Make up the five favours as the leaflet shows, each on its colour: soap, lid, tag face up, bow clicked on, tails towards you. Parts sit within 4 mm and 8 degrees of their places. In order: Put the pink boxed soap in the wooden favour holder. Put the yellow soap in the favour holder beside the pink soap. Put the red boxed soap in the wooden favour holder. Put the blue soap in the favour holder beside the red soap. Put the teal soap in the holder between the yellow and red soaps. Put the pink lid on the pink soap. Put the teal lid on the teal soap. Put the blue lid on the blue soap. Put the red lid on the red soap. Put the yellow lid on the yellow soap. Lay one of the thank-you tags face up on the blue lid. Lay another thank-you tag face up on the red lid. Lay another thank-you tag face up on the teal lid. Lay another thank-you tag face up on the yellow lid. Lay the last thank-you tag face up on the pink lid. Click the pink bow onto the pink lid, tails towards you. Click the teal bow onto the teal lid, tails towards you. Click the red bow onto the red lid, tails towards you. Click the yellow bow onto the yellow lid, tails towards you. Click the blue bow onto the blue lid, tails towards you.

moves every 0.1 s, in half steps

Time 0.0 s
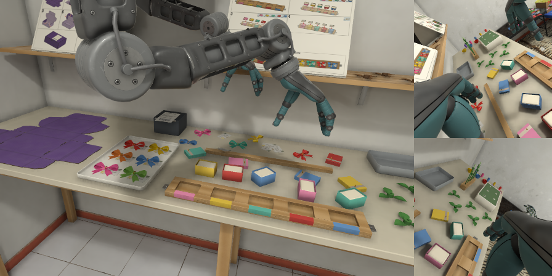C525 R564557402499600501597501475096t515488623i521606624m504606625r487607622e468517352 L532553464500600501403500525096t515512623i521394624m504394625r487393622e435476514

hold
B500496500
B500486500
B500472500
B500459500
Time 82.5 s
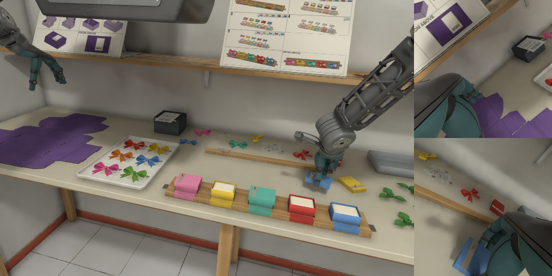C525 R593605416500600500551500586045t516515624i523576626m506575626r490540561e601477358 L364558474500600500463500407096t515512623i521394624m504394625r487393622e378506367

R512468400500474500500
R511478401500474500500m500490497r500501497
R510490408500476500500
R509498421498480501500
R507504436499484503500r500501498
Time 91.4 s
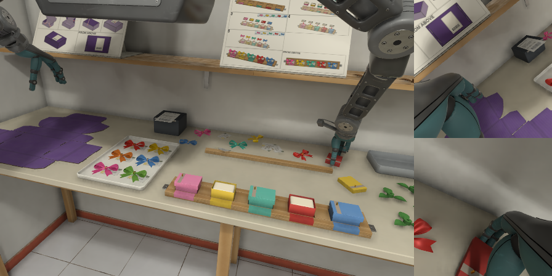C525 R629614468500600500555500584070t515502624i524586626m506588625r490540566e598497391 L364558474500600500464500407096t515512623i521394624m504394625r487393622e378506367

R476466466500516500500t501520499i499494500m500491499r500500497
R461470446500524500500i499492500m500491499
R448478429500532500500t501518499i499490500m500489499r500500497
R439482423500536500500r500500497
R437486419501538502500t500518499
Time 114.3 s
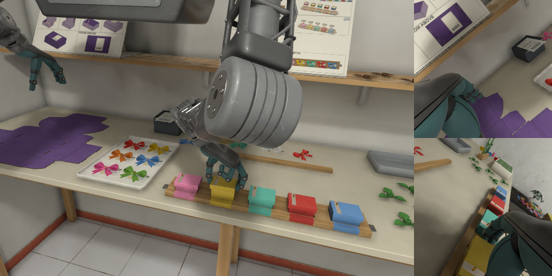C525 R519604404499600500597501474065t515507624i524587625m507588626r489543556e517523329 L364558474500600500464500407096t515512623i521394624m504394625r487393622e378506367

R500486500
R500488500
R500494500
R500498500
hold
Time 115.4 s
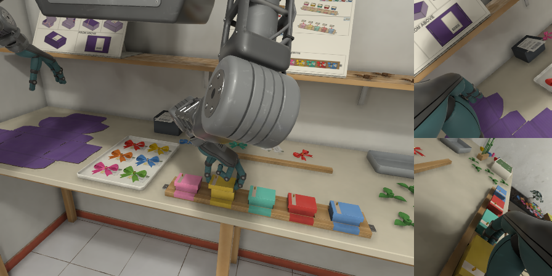C525 R518604404500600500597500474065t515507624i524588625m507588626r489543556e516523329 L364558474500600500463500407096t515512623i521394624m504394625r487393622e378506367

R502512499
hold
R499508498
hold
hold
R499502498e511500498
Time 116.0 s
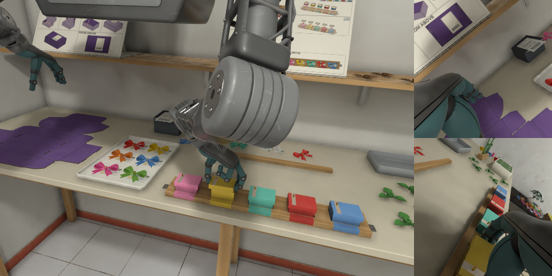C525 R518604404500600500597500474065t515507624i524587625m507587625r489543556e516523329 L364558474500600500464500407096t515512623i521394624m504394625r487393622e378506367

R499494498
R499490498
R499488498
R500490500
R500492500
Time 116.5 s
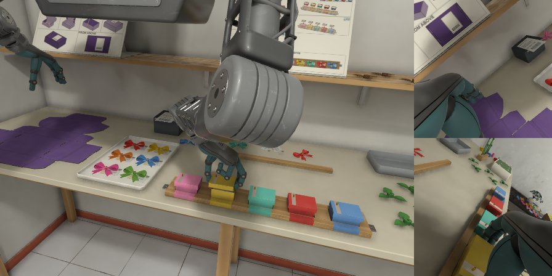C525 R518602404500600500597500474065t515507624i524587625m507587626r489543556e517523328 L364558474500600500464500407096t515512623i521394624m504394625r487393622e378506367

R500496500
hold
hold
R504502502501498502500
R507506503
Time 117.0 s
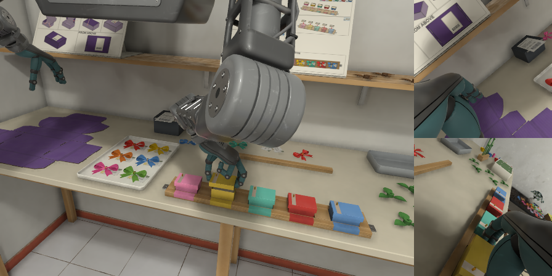C525 R518602404499600500597501475065t515507624i524587625m507587626r489543556e518523328 L364558474500600500463500407096t515512623i521394624m504394625r487393622e378506367

R507508500
R504510500
R503510501
R501510502
R500510500
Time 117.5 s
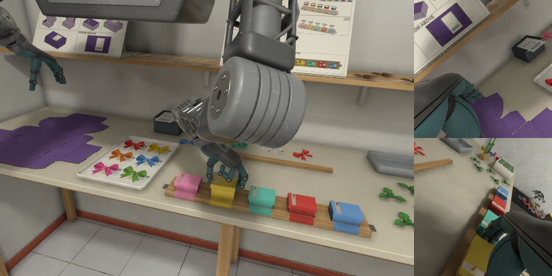C525 R519604404499600500597501475065t515507624i524588625m507588626r489543556e518523329 L364558474500600500463500407096t515512623i521394624m504394625r487393622e378506367

R500510500
hold
hold
hold
R499496498
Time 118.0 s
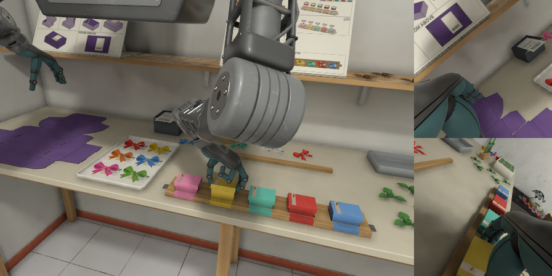C525 R519605404499600500597501475065t515507624i524588625m507587626r489543556e518523329 L364558474500600500464500407096t515512623i521394624m504394625r487393622e378506367

R499490498
R499486498
R500486500
R500488500
hold
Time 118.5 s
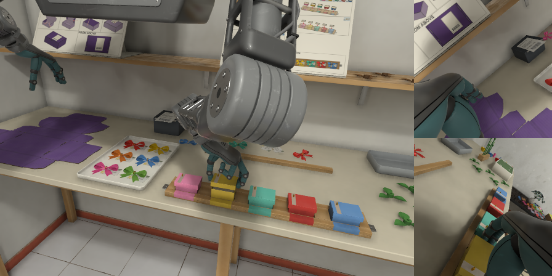C525 R519602404499600500597501475065t515507624i524588625m507588626r489543556e518522328 L364558474500600500463500407096t515512623i521394624m504394625r487393622e378506367

R500498500
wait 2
R501504497
R501508494502498499500
R501512494
R501512497
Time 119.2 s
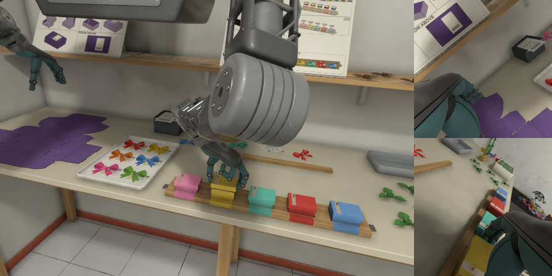C525 R519603403499600501597501476065t515507624i524588625m507588626r489543556e519522327 L364558474500600500463500407096t515512623i521394624m504394625r487393622e378506367

R498512501
R498510501
R500510500
hold
R499506498500500500500
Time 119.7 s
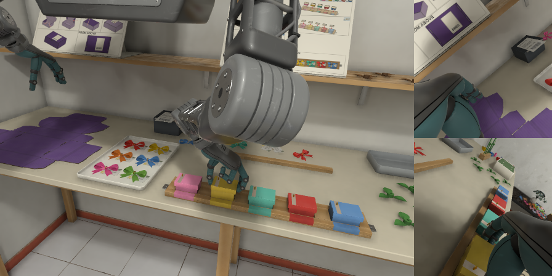C525 R519605403499600501597502476065t515508624i524588625m507588626r489543556e518522328 L364558474500600500463500407096t515512623i521394624m504394625r487393622e378506367

hold
R497504499
R498500501
R498498501
R497498499
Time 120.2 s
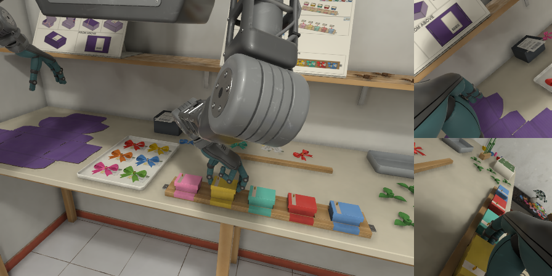C525 R519605403498600502597502476065t515508624i524588625m507588626r489543556e518522328 L364558474500600500464500407096t515512623i521394624m504394625r487393622e378506367

Rt503518499i499491500
R498502501
R500504500
R500504500
R500504500
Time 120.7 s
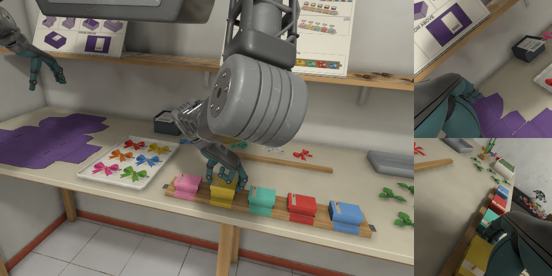C525 R519605403499600501597501476065t516507624i524588625m507588626r489543556e518522328 L364558474500600500463500407096t515512623i521394624m504394625r487393622e378506367

hold
R500502500t500518499
hold
hold
R500504500
R500508500
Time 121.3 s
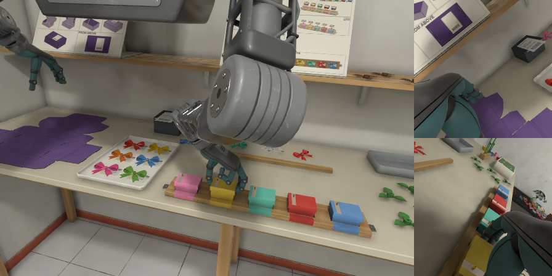C525 R519606403499600501597501476065t516507624i524588625m507588626r489543556e518523328 L364558474500600500463500407096t515512623i521394624m504394625r487393622e378506367

R500508500
R500508500t500514499i500494500m499493499
Rt500505500i500498500m500497500
Rt500499500i500501500m500501500
Rt500497500i500503500m500503500
Rt500496500i500505500m500505500
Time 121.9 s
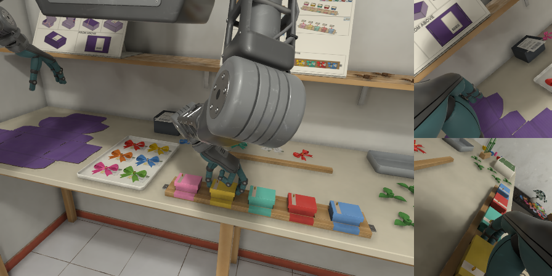C525 R519607403499600501597501476069t516505624i524589625m507589626r489543556e518523329 L364558474500600500463500407096t515512623i521394624m504394625r487393622e378506367

Rt500492500i500508500m500508500r500498504
Rt499494500i500504500m500505500r501497506
Rt499497500m500502499r501498508
hold
Rr500500504
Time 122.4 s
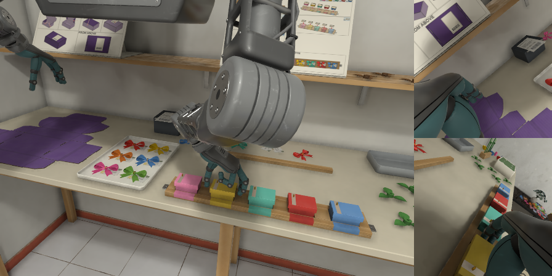C525 R519607403499600501597501476082t515498624i524595625m506595625r490540563e518523329 L364558474500600500463500407096t515512623i521394624m504394625r487393622e378506367

R500498500
R500488500r500500502e508500497
R500476500
R502466499
R500462500
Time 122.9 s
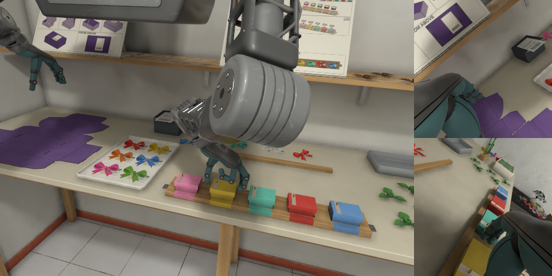C525 R519604403499600501597501476081t515499624i524595625m506595625r490540566e519522327 L364558474500600500464500407096t515512623i521394624m504394625r487393622e378506367

R498462501
R500468500
R500482500
hold
hold
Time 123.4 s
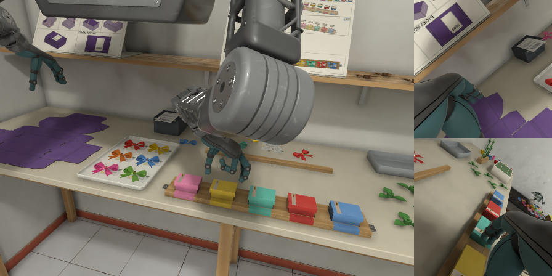C525 R519596403499600501597501476081t515499624i524595625m506595625r490540566e519520325 L364558474500600500463500407096t515512623i521394624m504394625r487393622e378506367

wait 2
Rt500499500i499502500m499494500
Rt500496500i496505500m498474492
Rt500492499i493509499m499454470
Rt500491499i493508499m500457454
Rt500493499m502475459
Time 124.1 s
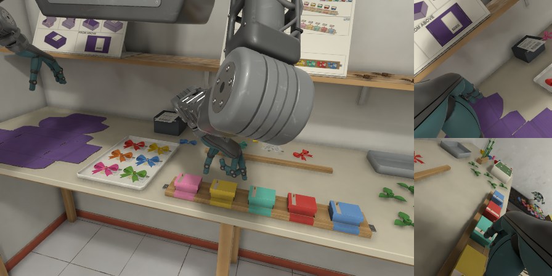C525 R519596403499600501597501476071t515491624i517604624m505551598r490540566e519520326 L364558474500600500463500407096t515512623i521394624m504394625r487393622e378506367

hold
Rm500499492
hold
R501500502t500505501i499495501m500500499
R509500514502502499500t500511502i499488501
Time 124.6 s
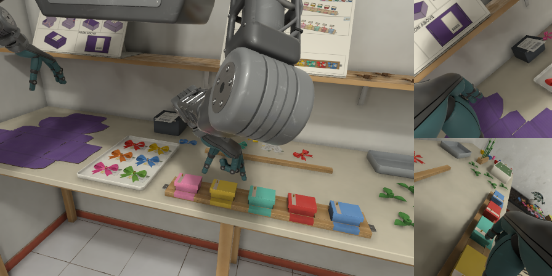C525 R519596404499600501597501476066t515490624i515599626m506544574r490540566e519520326 L364558474500600500464500407096t515512623i521394624m504394625r487393622e378506367

R517500530503504501500t500515500i499488500
R527502549504506500500t500513497i500493499e500528531
R535502563506508498500t500510493i500493490e501536542
R544504576508510497500t500511486i501489482e497542552
R549506585510512496500t501510485i501489483e495546563
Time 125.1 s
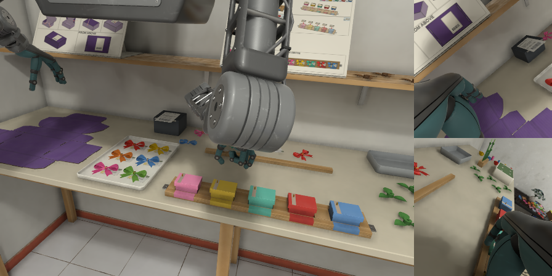C525 R528597420501600507595502469036t515511615i515580613m506544574r490540566e518528335 L364558474500600500464500407096t515512623i521394624m504394625r487393622e378506367

R553506592511514495500t500505491i500497492e497546570
R552508593511512498500i500501500e505544575
R552510593511512498500t500504499i500498501m500500499r500500499e530542581
R553514592510512496500t500501499i500500499m500499500r499500500e535538585
R556516592510512494500t500504499i500496499m500500499r500500499e521532586
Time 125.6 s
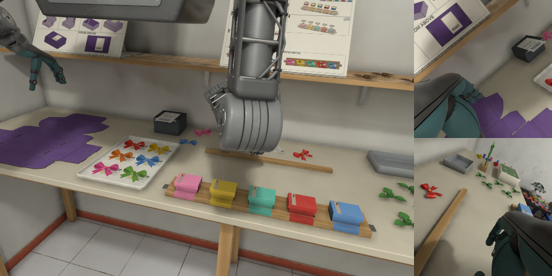C525 R543600445505599516591502458029t516517608i516578609m506543574r490540566e522540356 L364558474500600500464500407096t515512623i521394624m504394625r487393622e378506367

R551520591511512495500t501506499i501494498m500500497r500500497e526526585
R550522589511514495500t501509498i502491497m500500497e537520588
R552524590510512496500t500499499i500501499m500500501r500500501e546512592
R552526590510512496500e542506592
R550528589508512495500t500494500i499506501e542500592
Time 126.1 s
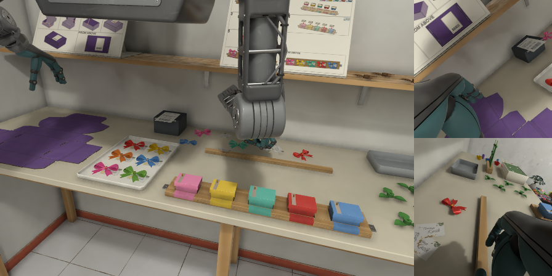C525 R557607469512596523585502448026t516519607i516575607m506543574r490540565e531544380 L364558474500600500463500407096t515512623i521394624m504394625r487393622e378506367

R546530584508512495500t500497500e537494592
R548528579508510495500e521490586
R540524567508508497500e507488574
R529520553506508498500e501488561
R519514538505506497500
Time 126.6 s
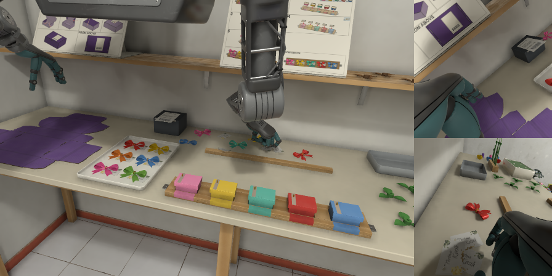C525 R566614486517595528581502441028t516517607i516577607m506544574r490540566e536542402 L364558474500600500463500407096t515512623i521394624m504394625r487393622e378506367

R513508525
R505504511
hold
hold
hold
R502500499
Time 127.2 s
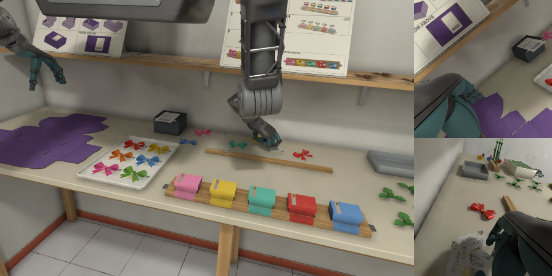C525 R568615490519594529580502440028t516517607i516577607m506544574r490540566e536541406 L364558474500600500464500407096t515512623i521394624m504394625r487393622e378506367

hold
R502500499
R502500499
hold
hold
hold
